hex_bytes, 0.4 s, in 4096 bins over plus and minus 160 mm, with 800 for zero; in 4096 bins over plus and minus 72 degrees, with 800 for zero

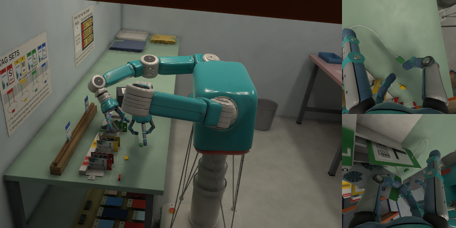R -173 723 1241, 56 72 -42, 74 -66 -14, 0, tips 0 -6 112, 81 0 120, 0 6 111, -75 0 122. L -72 734 1192, 0 100 0, 97 0 25, 24, tips 0 19 111, 96 0 109, 0 -19 111, -96 0 108. Base. Camera 788, 4 46 89, 100 -8 0

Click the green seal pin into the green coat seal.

800800800800800800FFF8008008008008008008008008008008008007FB8008C6800800800CF0800800800800800800800800800800800800800800800
